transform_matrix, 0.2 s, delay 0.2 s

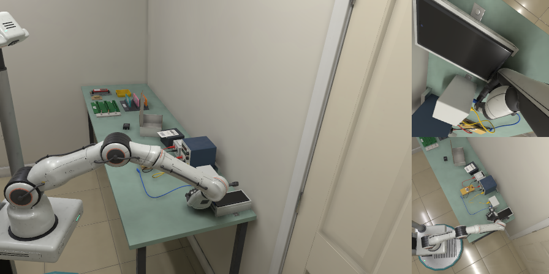R 676 341 53, -32 94 -9, -6 -11 -99, 0, tips 21 62 175, 22 84 177, 9 64 89, -14 61 80, -31 59 73. Base. Camera 654 -966 962, 3 90 -44, 100 1 9
matrix: 0.944 -0.057 -0.325 0.676 0.317 -0.113 0.942 0.341 -0.090 -0.992 -0.089 0.053; gripper: 0.000; thumb: 0.021 0.062 0.175; index: 0.022 0.084 0.177; middle: 0.009 0.064 0.089; ring: -0.014 0.061 0.080; little: -0.031 0.059 0.073
base: 0.000 0.000 0.000

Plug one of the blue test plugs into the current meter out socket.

matrix: 0.945 -0.054 -0.322 0.673 0.315 -0.112 0.943 0.342 -0.087 -0.992 -0.089 0.055; thumb: 0.028 0.097 0.158; index: 0.029 0.048 0.161; middle: 0.009 0.064 0.090; ring: -0.014 0.061 0.079
